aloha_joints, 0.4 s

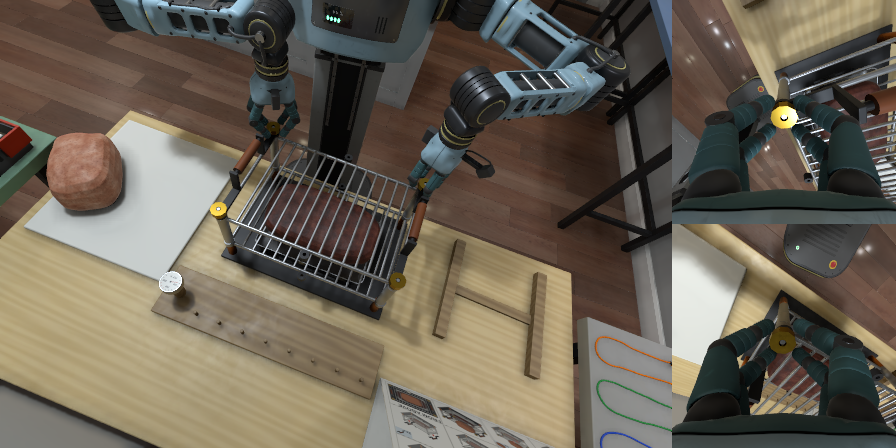R joints 78 49 -75 133 88 -100 -28, 337 -131 205, 0 0 -100, -36 93 0, 18, tips 18 -17 131, 19 17 131, -19 17 131, -19 -17 131. L joints 81 59 -77 120 -91 97 27, 408 209 206, 0 0 -100, 84 -55 0, 18, tips 18 17 131, 19 -17 131, -19 -17 131, -19 17 131. Torso joints 703. Base. Camera 858 11 744, -50 4 -87, -15 98 13
[1.419, 1.037, -1.349, 2.103, -1.591, 1.686, 0.475, 0.16, 0.018, 0.017, 0.131, 0.019, -0.017, 0.131, -0.019, -0.017, 0.131, -0.019, 0.017, 0.131, 1.356, 0.857, -1.306, 2.324, 1.531, -1.741, -0.496, 0.17, 0.018, -0.017, 0.131, 0.019, 0.017, 0.131, -0.019, 0.017, 0.131, -0.019, -0.017, 0.131, 0.703, 0.000, 0.000, 0.000]

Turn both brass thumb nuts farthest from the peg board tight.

[1.408, 1.036, -1.337, 2.104, -1.596, 1.689, 1.601, 0.16, 0.018, 0.017, 0.131, 0.019, -0.018, 0.131, -0.019, -0.016, 0.131, -0.019, 0.017, 0.131, 1.359, 0.857, -1.305, 2.321, 1.539, -1.739, -1.625, 0.17, 0.018, -0.018, 0.131, 0.019, 0.018, 0.132, -0.019, 0.017, 0.131, -0.019, -0.017, 0.131, 0.703, 0.000, 0.000, 0.000]
